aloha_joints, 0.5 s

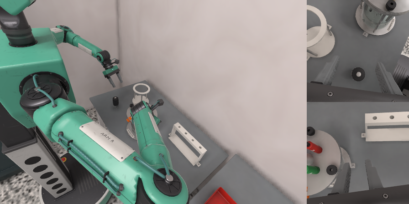R joints 96 71 -120 137 -142 56 70, 485 -276 273, 56 13 -81, 24 -97 0, 28. L joints 60 67 -82 130 -110 48 -2, 456 182 242, 24 -52 -82, -91 -42 0, 68. Torso joints 734. Base. Camera 132 -666 895, 47 57 -67, 83 -54 12
[1.054, 1.163, -1.432, 2.267, -1.926, 0.838, -0.037, 0.62, 1.683, 1.240, -2.090, 2.396, -2.472, 0.973, 1.228, 0.25, 0.734, 0.000, 0.000, 0.000]

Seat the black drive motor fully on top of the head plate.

[0.780, 1.105, -1.424, 2.286, -2.537, 0.844, 0.592, 0.62, 1.750, 1.552, -2.090, 2.215, -2.010, 0.716, 0.389, 0.25, 0.734, 0.000, 0.000, 0.000]
